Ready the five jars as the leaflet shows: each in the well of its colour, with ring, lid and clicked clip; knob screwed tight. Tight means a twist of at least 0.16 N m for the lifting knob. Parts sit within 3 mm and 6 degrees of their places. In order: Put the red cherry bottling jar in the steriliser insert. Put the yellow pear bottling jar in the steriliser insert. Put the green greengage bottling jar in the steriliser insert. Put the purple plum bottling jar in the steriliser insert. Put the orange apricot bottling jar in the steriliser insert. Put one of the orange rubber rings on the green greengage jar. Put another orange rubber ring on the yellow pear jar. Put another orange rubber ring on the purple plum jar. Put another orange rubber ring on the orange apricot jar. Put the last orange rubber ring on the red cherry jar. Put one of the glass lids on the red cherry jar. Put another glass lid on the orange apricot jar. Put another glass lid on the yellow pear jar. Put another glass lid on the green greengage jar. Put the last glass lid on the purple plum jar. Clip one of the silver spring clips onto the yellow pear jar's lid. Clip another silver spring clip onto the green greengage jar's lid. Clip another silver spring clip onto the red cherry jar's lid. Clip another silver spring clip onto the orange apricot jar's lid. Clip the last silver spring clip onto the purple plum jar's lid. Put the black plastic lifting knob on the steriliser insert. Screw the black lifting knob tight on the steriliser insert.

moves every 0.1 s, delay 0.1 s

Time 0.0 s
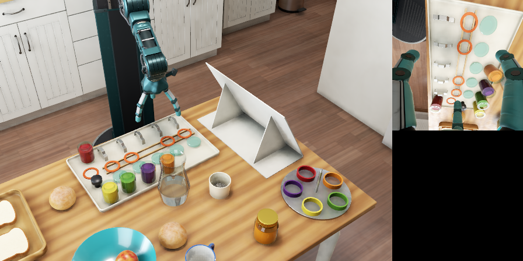C541 R464745569500600500523500403148t500416653i573542653m427542653e448662609

hold
R491502496499504500500t500506500i495497500m505497500
R478505491497511500500t500512500i490494500m510494500
R467508488496516500500t500511500i490494500m510494500
R461509489497519500500t500509500i491495500m509495500
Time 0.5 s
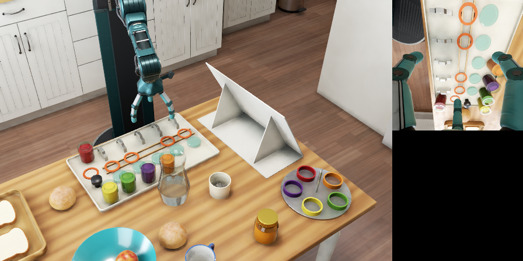C541 R460746567500600498516498401139t500422653i567539653m433539653e445664609

R457509491497521501500t500506500i491495500m509495500
R455508493497522501500t500505500i491495500m509495500
R453509497497522501500t500505500i491495500m509495500
R450509499497523501500t500507500i491495500m509495500
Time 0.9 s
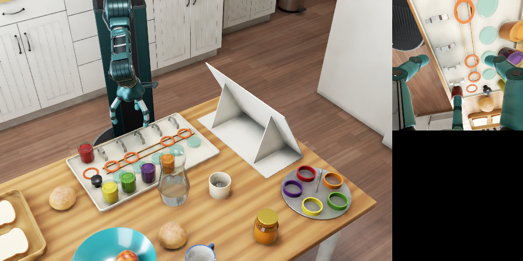C541 R440750562498600493482493402112t500433653i554531653m446531653e433668610

R448509502497524501500t500508500i491495500m509495500
R447508504498526501500t500508500i490494500m510494500
R448508508498526501500t500508500i490494500m510494500
R448507511498526501500t500508500i496498500m504498500
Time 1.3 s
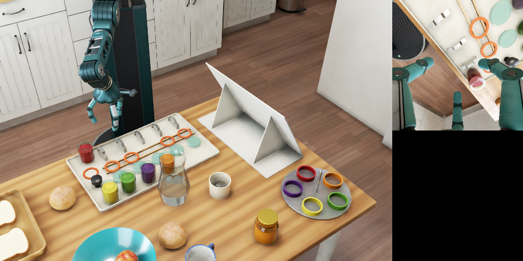C541 R418754563493599492448490415088t500443653i543525653m457525653e420674615

R448508516498527501500t500508500i496498500m504498500
R449507519498528500500t500509500
R450506523499528500500t500503500i493496499m507496499
R452506525499528500500t500513497i480489494m520489494
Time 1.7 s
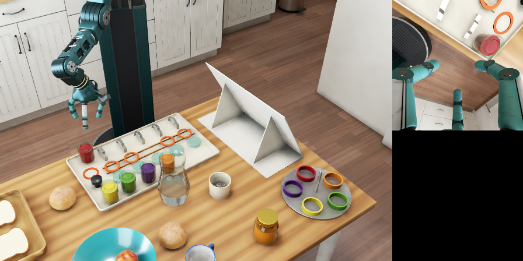C541 R395757569490599493419488443074t500453653i539522653m461522653e408680623

R455506528499528500500t500502500i499499500m501499500
R458505530500528499500t500501500i505503501m495503501
R461504532500527499500
R464503534500527499500
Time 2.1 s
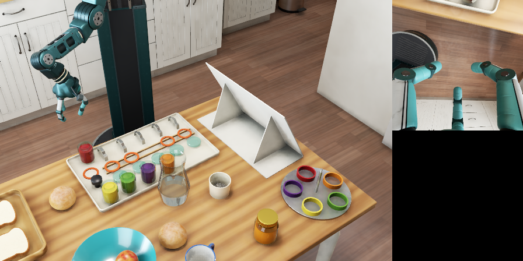C541 R376759581489599497403489481065t500457652i534520652m466520652e400685634

R467503535499526499500i502501500m498501500
R471502535499526498500
R475502535500525498500
R478501535500524498500
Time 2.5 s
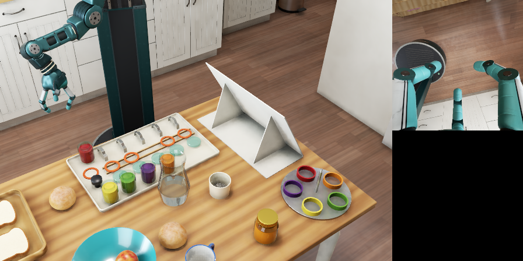C541 R362760596491600499402492520069t500457652i537521652m463521652e396689645

R481501534499523498500
R484500533499523498500
R486500531500522497500
R489499529499520497500
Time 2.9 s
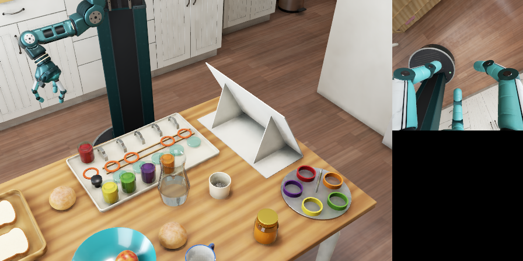C541 R355760609495600501412495548069t500457652i537521652m463521652e396693656

R491499527499518498500
R493499526499517498500
R496499518500512498500
R499499508500506499500
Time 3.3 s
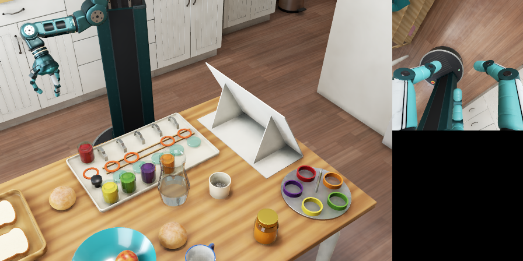C541 R351760622500600500431500572069t500457652i537521652m463521652e398695663

hold
hold
R499501498500498501500
R494500494500492505500
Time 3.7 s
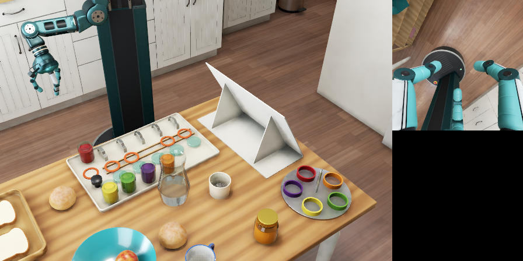C541 R351760622500600500433500574069t500457652i537521652m463521652e398695664

R489499488500486509500
R487497482500482511500
R487497480499479512500
R487496477499477513500
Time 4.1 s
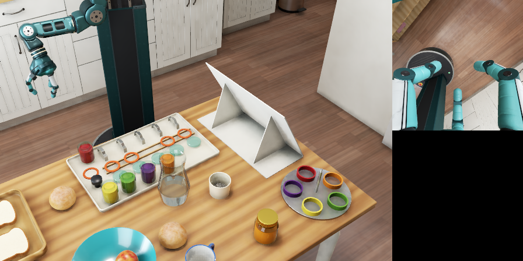C541 R346759617487599498419491558070t500457652i537521652m463521652e397694661

R488495475499476513500
R489493473499475513500
R491492471499474513500
R494492468500473513500
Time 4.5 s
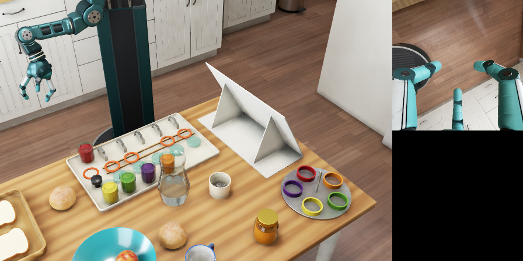C541 R340757605471595488407475526070t500457652i537521652m463521652e395692656

R496490466500471513500
R499489464500470512500
R502489463500469512500
R506489462500468511500
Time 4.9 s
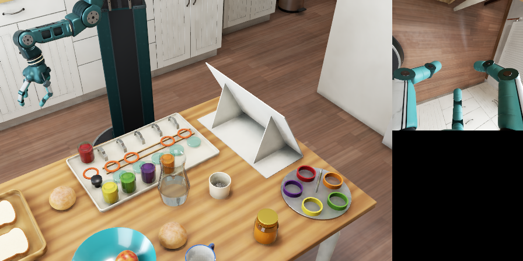C541 R339753592462589475409459491070t500457652i537521652m463521652e394690649

R509488461501467511500
R512487461502467511500
R516487462502466510500
R520487464503466510500
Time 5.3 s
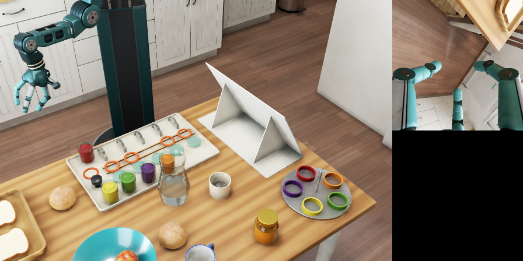C541 R344747573466583456436445447070t500457652i537521652m463521652e394687641

R523488466504465509500
R526488467504465509500
R527488469505465509500
R529489472506466508500
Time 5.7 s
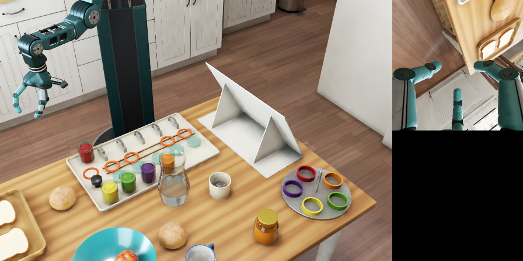C541 R355742558480582446479443421070t500457652i537521652m463521652e396683633

R530489475507466508500
R532490479507467508500
R532489481508467507500
R531490484509468507500
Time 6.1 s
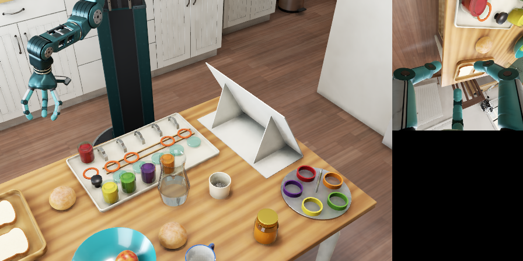C541 R368737549497586449527451417070t500457652i537521652m463521652e401679625

R530489486509469507500
R529489490509470507500
R528489492510471507500
R527489494510473507500
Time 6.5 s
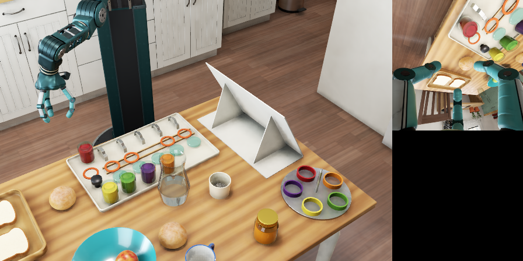C541 R381733544508592462566467433070t500457652i537521652m463521652e406675618

R525488495511474507500
R523488497511475507500
R521488498511476507500
R519488499510478507500
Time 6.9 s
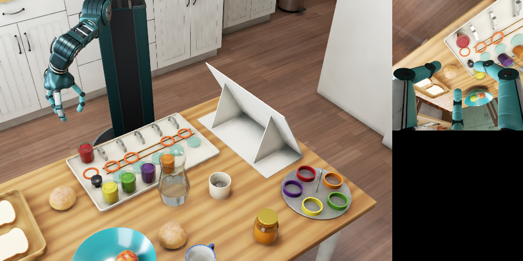C541 R392728543509598481590484459070t500457652i537521652m463521652e413671613

R518487499510479507500
R516487500510481506500
R513488501509484505500
R508493501505490503500
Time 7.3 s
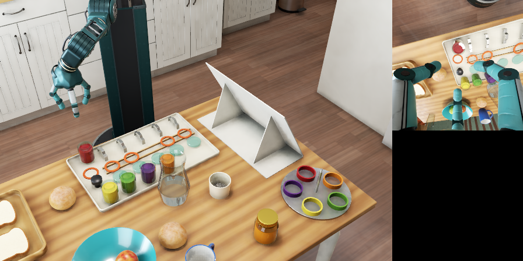C541 R399723543502600497599498487070t500457652i537521652m463521652e419667609

hold
R500500500
hold
hold
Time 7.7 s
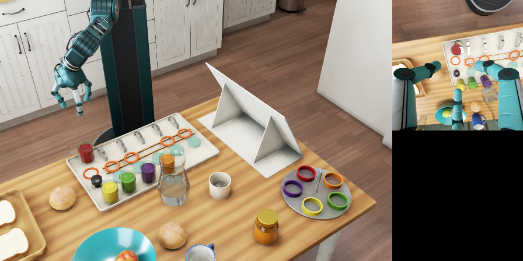C541 R400722544500600500600500493070t500457652i537521652m463521652e421667608

R500503500e500502499
R500509500e500508499
R500515500e500515499
R500521500e501520500
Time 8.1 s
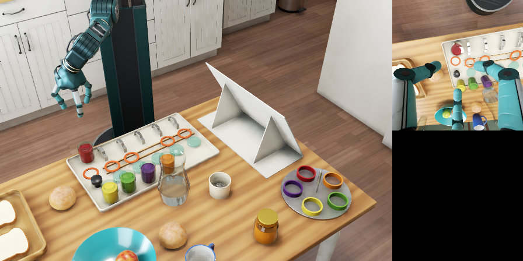C541 R400724544500600500600500493070t500457652i537521652m463521652e421668608

R500526500e501521500
R500525500e501520500
R500520500e501519500
R500517500500500501500e501519500
